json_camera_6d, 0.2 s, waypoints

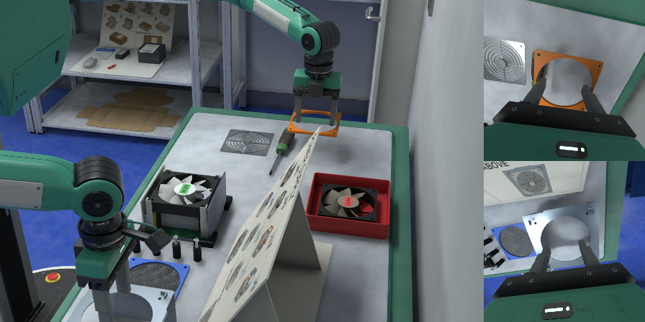R -196 216 953, 1 86 51, -22 50 -84, 58. L 181 -105 1526, 0 86 52, 97 11 -19, 73. Base. Camera 795, 0 -86 -52
{"right": {"position": [-0.196, 0.216, 0.953], "rotation": [0.976, 0.100, -0.194, -0.218, 0.502, -0.837], "gripper": 0.058}, "left": {"position": [0.181, -0.105, 1.526], "rotation": [0.223, -0.506, 0.833, 0.975, 0.112, -0.193], "gripper": 0.073}, "base": [0.000, 0.000, 0.000]}

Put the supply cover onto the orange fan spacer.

{"right": {"position": [-0.196, 0.216, 0.953], "rotation": [0.976, 0.100, -0.194, -0.218, 0.502, -0.837], "gripper": 0.058}, "left": {"position": [0.143, -0.089, 1.491], "rotation": [0.224, -0.504, 0.834, 0.975, 0.115, -0.192], "gripper": 0.077}, "base": [0.000, 0.000, 0.000]}
